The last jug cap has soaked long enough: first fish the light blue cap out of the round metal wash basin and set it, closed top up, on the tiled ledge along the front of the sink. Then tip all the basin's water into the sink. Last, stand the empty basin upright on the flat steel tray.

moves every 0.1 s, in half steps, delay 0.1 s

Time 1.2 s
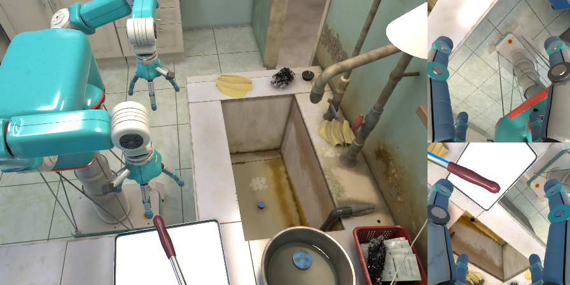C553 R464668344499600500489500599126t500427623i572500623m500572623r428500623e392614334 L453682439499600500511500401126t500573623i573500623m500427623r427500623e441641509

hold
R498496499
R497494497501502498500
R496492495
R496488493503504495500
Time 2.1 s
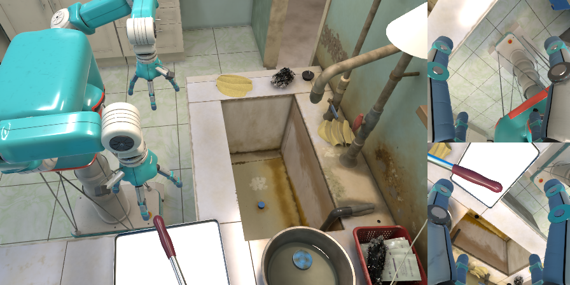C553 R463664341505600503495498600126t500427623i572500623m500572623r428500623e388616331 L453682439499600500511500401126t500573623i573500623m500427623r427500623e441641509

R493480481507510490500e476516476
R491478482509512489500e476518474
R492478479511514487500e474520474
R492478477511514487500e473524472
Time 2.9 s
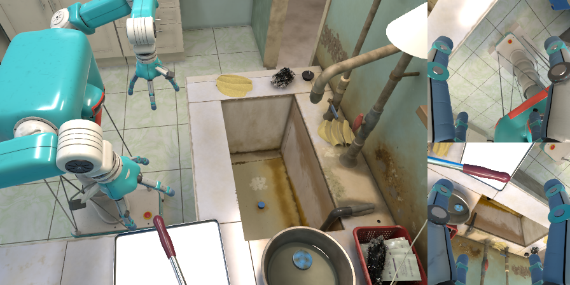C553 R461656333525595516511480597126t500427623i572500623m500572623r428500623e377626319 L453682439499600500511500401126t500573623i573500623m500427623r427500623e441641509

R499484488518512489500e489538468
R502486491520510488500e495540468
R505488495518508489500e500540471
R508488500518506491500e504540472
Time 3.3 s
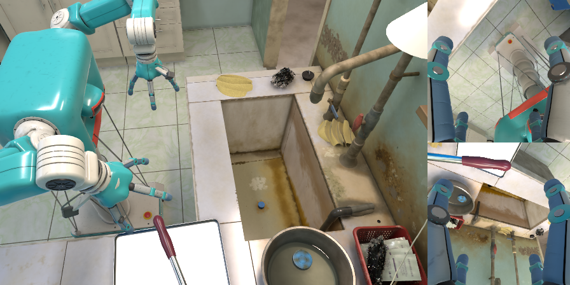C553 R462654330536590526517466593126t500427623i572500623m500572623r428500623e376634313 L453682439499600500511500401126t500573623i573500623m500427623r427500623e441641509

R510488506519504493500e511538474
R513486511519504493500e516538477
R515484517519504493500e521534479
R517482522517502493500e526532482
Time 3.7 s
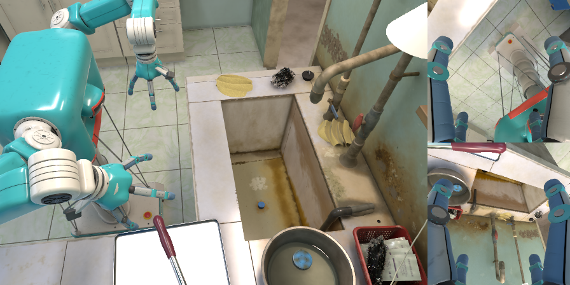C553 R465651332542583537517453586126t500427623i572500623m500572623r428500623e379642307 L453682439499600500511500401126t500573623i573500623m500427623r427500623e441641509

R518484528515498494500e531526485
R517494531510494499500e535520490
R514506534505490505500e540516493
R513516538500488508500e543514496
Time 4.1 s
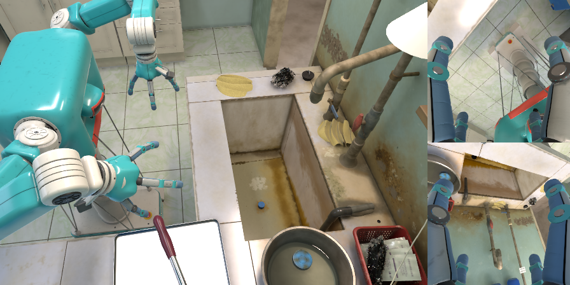C553 R469650338543578546514444582126t500427623i572500623m500572623r428500623e387647305 L453682439499600500511500401126t500573623i573500623m500427623r427500623e441641509

R510516543496486509500
R508518543493484510500
R504522543489482512500
R499528540485480515500e538492510
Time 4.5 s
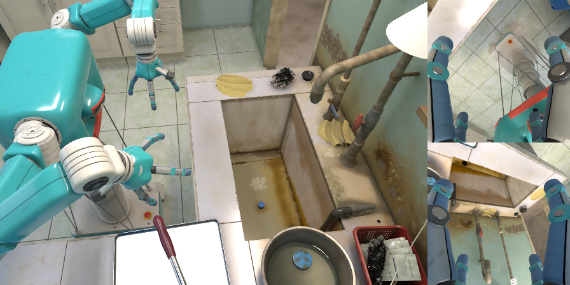C553 R471654348531583547509448585126t500427623i572500623m500572623r428500623e396648306 L453682439499600500511500401126t500573623i573500623m500427623r427500623e441641509

R496528537481480514500e535482513
R492524538477480513500e533476515
R489520534477482513500e532474518
R489516526477486513500e526474518
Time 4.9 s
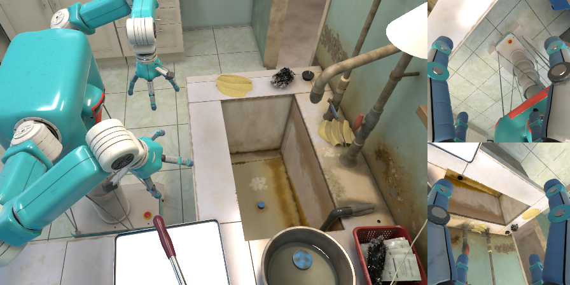C553 R470660355516591538501461592126t500427623i572500623m500572623r428500623e403644308 L453682439499600500511500401126t500573623i573500623m500427623r427500623e441641509

R488510518478488510500e519474517
R488506516479488508500e515474517
R487504512479490506500e511474518
R486502508479492506500e509474516
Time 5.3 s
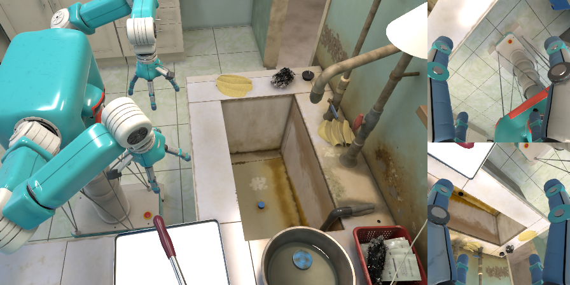C553 R467663359506597524495477597126t500427623i572500623m500572623r428500623e407638312 L453682439499600500511500401126t500573623i573500623m500427623r427500623e441641509

R487500504481494505500e506476515
R488498501483494505500e504476513
R487498499485496504500e501480512
R489496499487498504500e501482512
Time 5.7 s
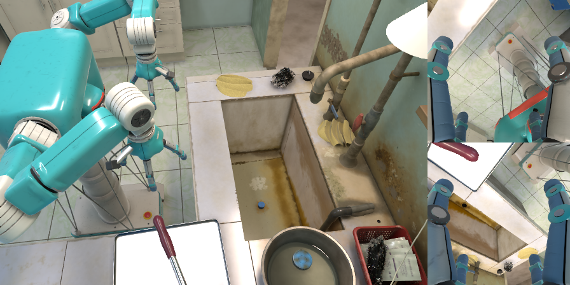C553 R465664359501599510491490599126t500427623i572500623m500572623r428500623e408633315 L453682439499600500511500401126t500573623i573500623m500427623r427500623e441641509

R491496498488498501500e499484511
R491494498490498501500e498486509
R493496498492498502500
R496496499494500502500
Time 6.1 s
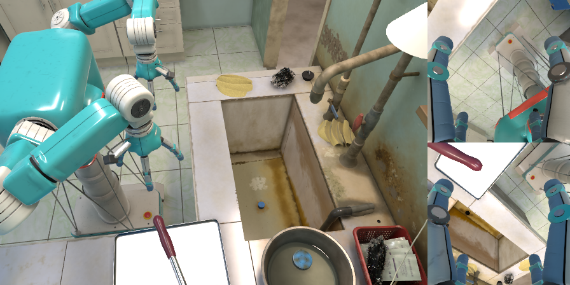C553 R463663359500600501489499599126t500427623i572500623m500572623r428500623e407630317 L453682439499600500511500401126t500573623i573500623m500427623r427500623e441641509

hold
hold
R496498499
hold
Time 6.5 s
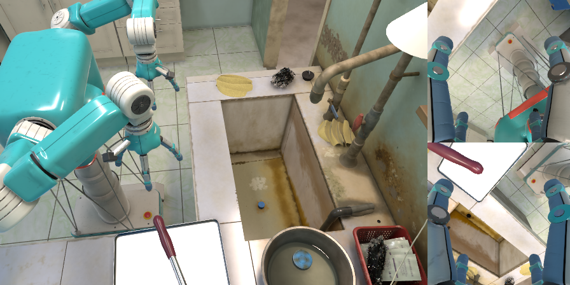C553 R463663359499600499489500599126t500427623i572500623m500572623r428500623e408630317 L453682439499600500511500401126t500573623i573500623m500427623r427500623e441641509

R500498500500496500500t500505500i495500500m500495500r505500500
R510498497498486499500t500512500i488500500m500488500r512500500
R521500494497472497500
R535504492495456495500t500510499i490500499m500490499r510500499
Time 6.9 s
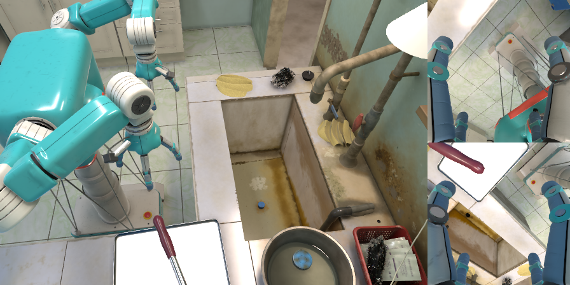C553 R464663358500600498482502598116t500435624i565500624m500565624r435500624e409630318 L453682439499600500511500401126t500573623i573500623m500427623r427500623e441641509

R547508489492442494500t500507499i490500499m500490499r510500499
R556512486490428493500t500506500i489500500m500489500r511500500e523494514
R564518484488418493500t500505500i488500500m500488500r512500500e525496514
R564524484486416494500t500505500i487500500m500487500r513500500e527502513
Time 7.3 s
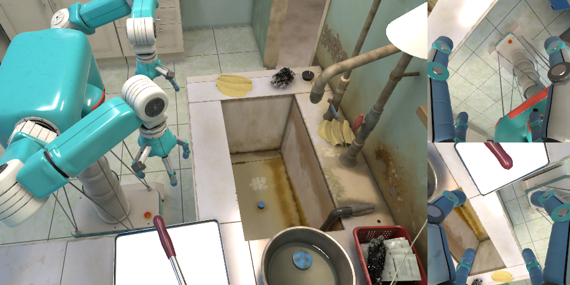C553 R476666356506600494440509580095t500444623i553500623m500553623r447500623e414629321 L453682439499600500511500401126t500573623i573500623m500427623r427500623e441641509

R565530486484416494500t500507500i488500500m500488500r512500500e528508511
R567536485482416495500t500508500i488500500m500488500r512500500e530510510
R568542485480414495500t500509500i495500500m500495500r505500500e530512510
R566548483479416498500t500509500i495500500m500495500r505500500
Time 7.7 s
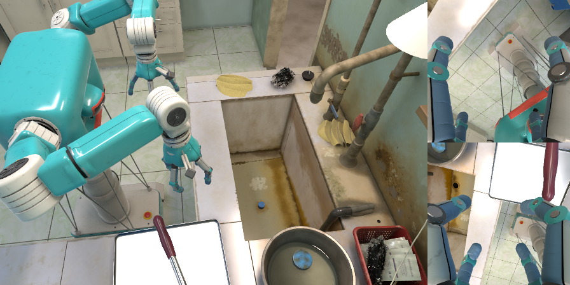C553 R491674352515598488405518528073t500452623i539500623m500539623r461500623e421631323 L453682439499600500511500401126t500573623i573500623m500427623r427500623e441641509

R562554484477418500500t500511500i496500500m500496500r504500500
R564562484473418501500t500504500i492500499m500492499r508500499
R566568483471418500500t500515497i475500492m500475492r525500492
R562570484473422501500t500503499i496500499m500496499r504500499
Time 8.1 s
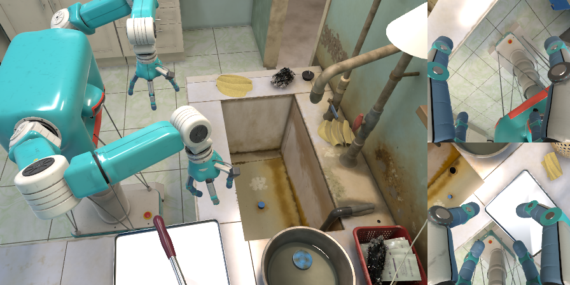C553 R505687348523596482408516465058t500462623i533500623m500533623r467500623e429636326 L453682439499600500511500401126t500573623i573500623m500427623r427500623e441641509

R558570486474428503500t500515496i485500495m500485495r515500495e536522517
R556574486472430504500t500497502i513500504m500513504r487500504
R557578488470430504500i511500503m500511503r489500503 L498498501
R554580487470436504500
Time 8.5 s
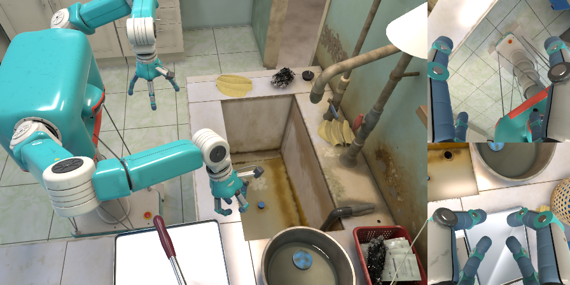C553 R518703345531592478440501420040t500471622i525500621m500525621r475500621e437642330 L453682439499600500511500401126t500573623i573500623m500427623r427500623e441641509

R552580487470440504500
R549580488471442506500
R547580489471444506500
R542572488474450505500
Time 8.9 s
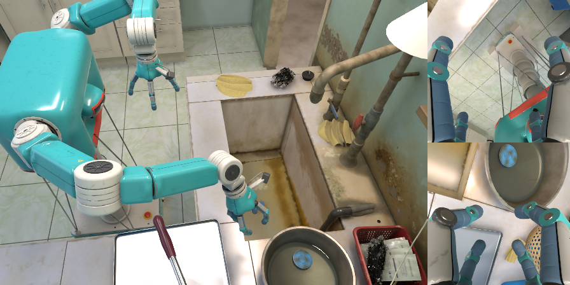C553 R530721342538589473481479404055t500466624i534500623m500534623r466500623e446652335 L453682439499600500511500401126t500573623i573500623m500427623r427500623e441641509

R535560490478460504500
R525544493484470502500
R515530496488480503500
R506514498494490502500
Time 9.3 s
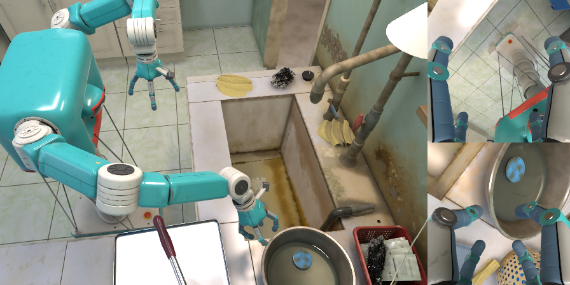C553 R537734340542586471508465407055t500466624i534500623m500534623r466500623e450660338 L453682439499600500511500401126t500573623i573500623m500427623r427500623e441641509

hold
R498496501
hold
R499498498
R502510493
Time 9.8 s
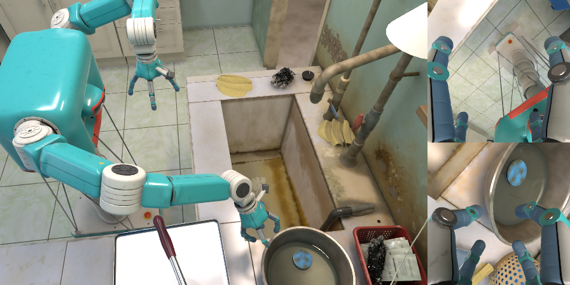C553 R538735340543586471511463408055t500466624i534500623m500534623r466500623e451660339 L453682439499600500511500401126t500573623i573500623m500427623r427500623e441641509

R506526490
R511544487
R515554485501500498500t500506500i495500500m500495500r505500500
R515560485t500513500i488500500m500488500r512500500
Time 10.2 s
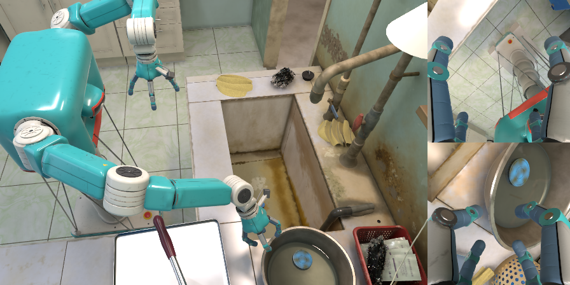C553 R540743338542586471511464408055t500466624i534500623m500534623r466500623e453667341 L453682439499600500511500401126t500573623i573500623m500427623r427500623e441641509

R513558488t500513500i488500500m500488500r512500500
R512556490t500513500i488500500m500488500r512500500
R512550492t500506500i487500500m500487500r513500500
R510542493t500506500i494500500m500494500r506500500
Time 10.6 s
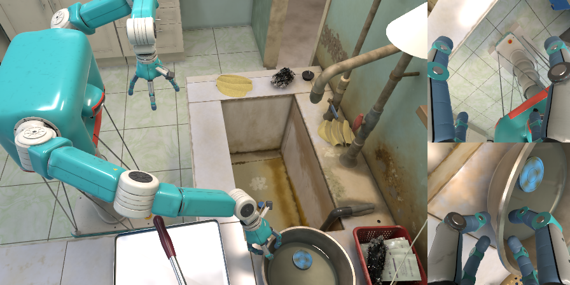C553 R543756335543586472511464407028t500481624i522500623m500522623r478500623e456679345 L453682439499600500511500401126t500573623i573500623m500427623r427500623e441641509

R509534493t500505500i494500500m500494500r506500500
R505522495t500506498i494500497m500494497r506500497
R501512498t500512494i484500492m500484492r516500492
R499506498t500500499i498500500m500498500r502500500
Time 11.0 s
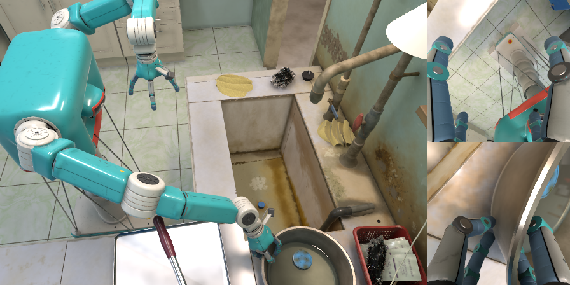C553 R545763334543586471511464407014t500487623i514500622m500515623r486500623e457686349 L453682439499600500511500401126t500573623i573500623m500427623r427500623e441641509

Rt500498501
Rt500500501i501500501m500502501r502500499
Rt500508496i490500494m500490494r512500493
Rt500519488i476500482m500475482r526500482
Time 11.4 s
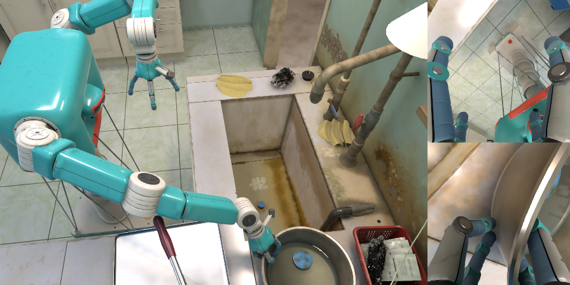C553 R545763334543586472511464407012t500488623i512500622m500513622r487500622e457686349 L453682439499600500511500401126t500573623i573500623m500427623r427500623e441641509

Rt500526479i467500469m500465469r535500468
Rt500525479i467500468r537500464
Rm500470473
Rt500523481i468500469
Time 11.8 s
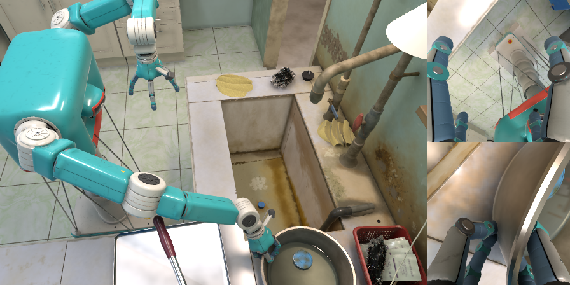C553 R545764334542586472511464407001t500493620i508500620m500507619r490500621e457686349 L453682439499600500511500401126t500573623i573500623m500427623r427500623e441641509

hold
hold
R499492502 Lt500495500i495500500m500505500r505500500
R498484507 Lt500488500i488500500m500512500r512500500
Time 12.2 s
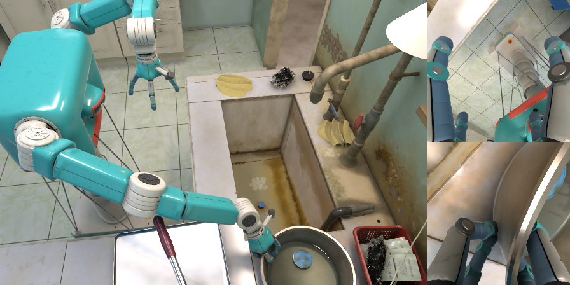C553 R545764334542586472511464407001t500493620i508500620m500507619r490500621e457686349 L453682439499600500511500401126t500573623i573500623m500427623r427500623e441641509

R493472512496498495500 Lt500488500i488500500m500512500r512500500
R487462520496494495500e495444481 Lt500490500i489500500m500511500r511500500
R475458530496490493500 Lt500493500i489500500m500511500r511500500
R459464545496484493500 Lt500495500i489500500m500511500r511500500
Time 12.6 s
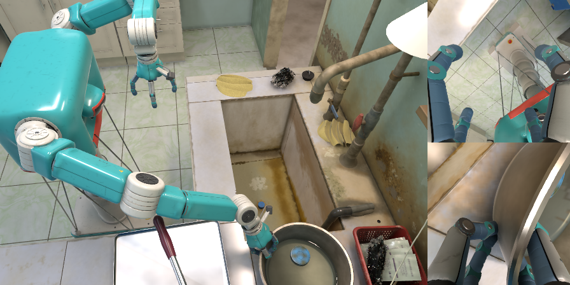C553 R542760338542587473515464408001t500493620i508500620m500507619r490500621e456676345 L454682439499600500511500401105t500559623i559500623m500441623r441500623e441641509

R444474560498478494500 Lt500495500i489500500m500511500r511500500
R437482570498474494500 Lt500495500i496500500m500504500r504500500
R432490575496470495500m499471474 Lt500493500i496500500m500504500r504500500
R431490578496470495500 Lt500492500i497500500m500503500r503500500
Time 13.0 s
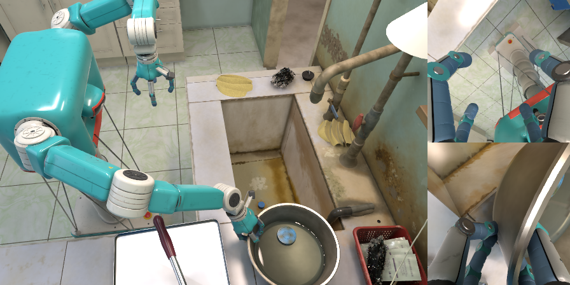C553 R530757351547586481530465411001t500493620i508500620m500507619r490500621e452665339 L453682439499600500511500401088t500553624i549500623m500451623r451500623e441641509

R429492580498468494500 Lt500495500i486500499m500514499r514500499
R431490580498468494500 L498498501t500501500i498500500m500502500r502500500
R433490579498468494500 L507508504500496500500t500499500
R438490576498470492500i468499468m499471474r536499463 L519520507500492500500
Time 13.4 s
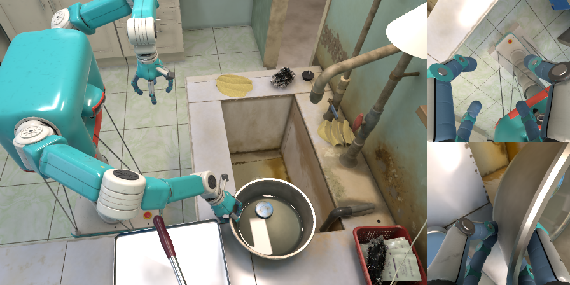C553 R515757369550587493550465421001t500493620i508500620m500507619r490500621e449661336 L454682439499600500511500401076t500548624i542500623m500458623r458500623e441641509

R439492578498468494500e501500502 L534534511499490498500
R436494583498466494500i468499468m499471475r536499463e508502512 L545544512499488498500
R437492584498466494500e511506516 L555556518500484500500
R437492585500466494500e511508518 L563566517499480498500
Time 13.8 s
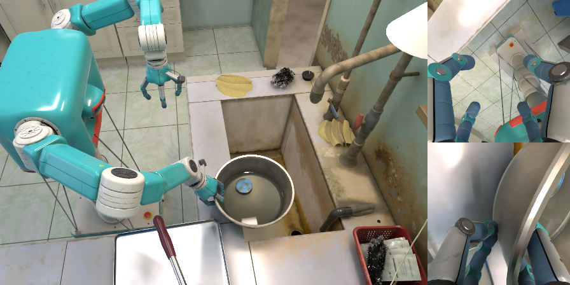C553 R502757387550586505567464435001t500493620i508500620m500507619r490500621e451660338 L462691441499600500520500402078t500546624i545500623m500455623r455500623e443647511

R439492586501464496500m499471475r536499463e512510521 L565570517501480498500
R440492588501464496500m499471475r536499463e517510531 L561568518501484498500
R445490591502466493500i468499468m499471475r536499462e521508536 L557570517499488498500
R444492589502466493500t499522482i468499468m499472475r536499462e522510540 L552576516499490498500
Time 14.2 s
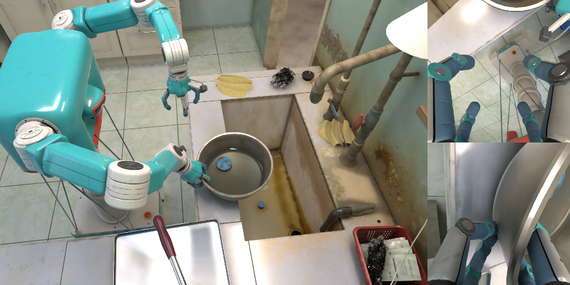C553 R489756406547586518582464455001t500493620i508500620m500507619r490500621e455661346 L477707444500600500532500405078t500546624i546500623m500454623r454500623e446657510

R450494581502468493500i468499468m498472475r536499462e520510540 L548582514500494500500
R458494572502470493500i468499468m498472475r536499462e517510537 L543580511
R468494557503478495500i468499468m498472475r536499462e512510528 L536572511
R475492538503486495500t499522482i468499469m498472476r536499462 L530560510
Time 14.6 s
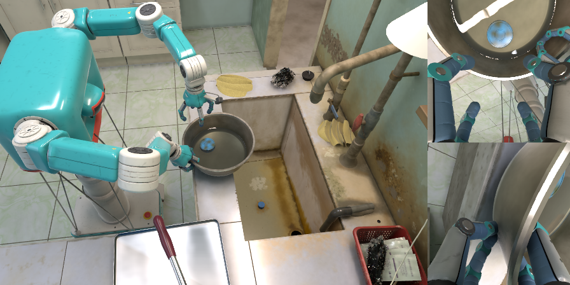C553 R480757424543586528590464475001t500493620i508500620m500507619r490500621e459662355 L487725447499600500536501407078t500546624i546500623m500454623r454500623e447667507

R488492518503494495500i468499468m498472475r536499460 L521544507
R495492505505498495500t499522482i468499468m498472475r536499461 L514530504
Ri468499469m498472476r537499460 L506514500
R498492499507500494500t499522482i468499468m498472476r536499461
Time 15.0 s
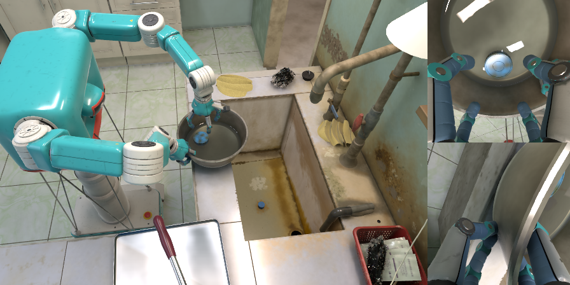C553 R478757427542586530591463479001t500493620i508500620m500507619r490500621e459662357 L492734449500600500536500407078t500546624i546500623m500454623r454500623e447672505

Rt499522482i468499468m498472476r536499461
Rt499522482i468499468m498472476r536499461
Rt499522482i468499469m498472476r536499461
Rt499522482i468499468m498472476r536499460
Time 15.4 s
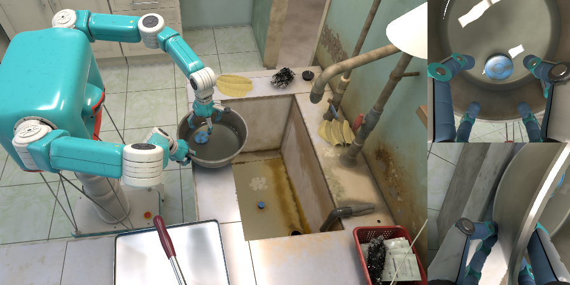C553 R478757427542585531590463478001t500493620i508500620m500507619r490500621e459663356 L492734448500600500536500407078t500546624i546500623m500454623r454500623e447672505

Rt499522482i468499468m498472476r536499460 L496494501
R496490499t499522482i468499468m498472476r536499460 L496492501
Rt499522482i468499468m498472476r536499460
R498490501t499522482i468499469m498472477r536499460
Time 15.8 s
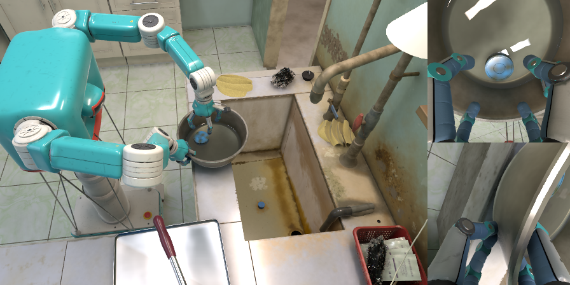C553 R477756427542585531591463478001t500493620i508500620m500507619r490500621e459663356 L492734449500600500536500407078t500546624i546500623m500454623r454500623e447672506

Rt499522482i468499469m498472477r536499460 L496496499
Rt499522482i468499469m498472477r536499460
Rt499522482i468499468m498472476r536499459 L494502500
Rt499522482i468499468m498472476r537499459 L487516504
